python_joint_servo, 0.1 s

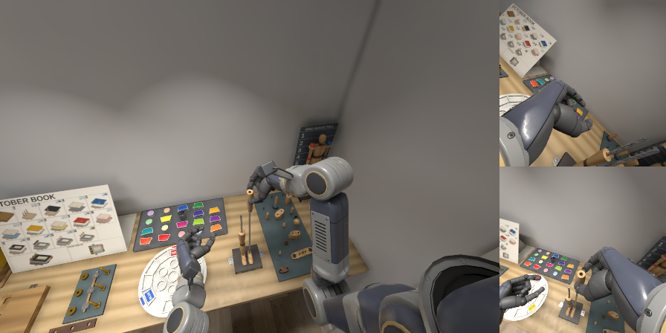R joints 4 25 -5 126 25 -106 29, 437 -92 1210, 2 50 -87, 100 0 2, 7, tips 16 32 124, 15 63 125, 7 45 63, -10 42 56, -22 42 51. L joints 10 -29 -33 111 -72 -22 138, 429 50 1077, 72 -61 -34, -65 -76 0, 17, tips 15 -24 124, 15 -69 126, 6 -43 75, -10 -40 66, -22 -39 60. Torso joints 768. Base. Camera 113 -18 1634, 71 -16 -69, -21 -98 0
right.servo_j([0.065, 0.438, -0.088, 2.199, 0.440, -1.850, 0.503])
right.gripper.move(0.007)
right.move_thumb(0.016, 0.032, 0.124)
right.move_index(0.015, 0.063, 0.125)
right.move_middle(0.007, 0.045, 0.063)
right.move_ring(-0.010, 0.042, 0.056)
right.move_little(-0.022, 0.042, 0.051)
left.servo_j([0.167, -0.514, -0.572, 1.944, -1.263, -0.389, 2.406])
left.gripper.move(0.017)
left.move_thumb(0.015, -0.024, 0.124)
left.move_index(0.015, -0.069, 0.126)
left.move_middle(0.006, -0.043, 0.075)
left.move_ring(-0.010, -0.040, 0.066)
left.move_little(-0.022, -0.039, 0.060)
torso.move(0.768)
base.move(0.000, 0.000, 0.000)

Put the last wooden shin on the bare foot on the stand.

right.servo_j([0.067, 0.398, -0.090, 2.200, 0.432, -1.811, 0.483])
right.gripper.move(0.000)
right.move_thumb(0.016, 0.044, 0.120)
right.move_index(0.018, 0.052, 0.121)
right.move_ring(-0.011, 0.043, 0.056)
left.servo_j([0.167, -0.513, -0.572, 1.944, -1.261, -0.389, 2.405])
left.move_little(-0.021, -0.039, 0.060)
